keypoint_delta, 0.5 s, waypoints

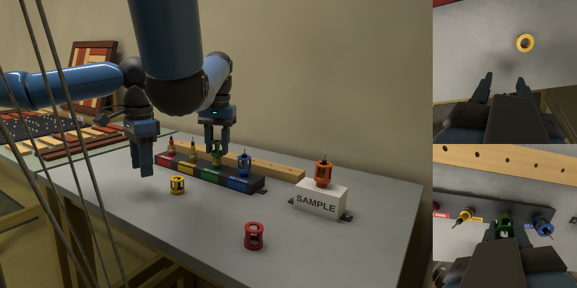R 3 265 802, 0 100 0, 95 0 -32, 35. L -180 276 692, 0 100 0, 53 0 -85, 54. Base. Camera 1203, 0 30 95, 100 0 0

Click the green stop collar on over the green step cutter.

R500507500533499490467499512 L500500500 B500500500
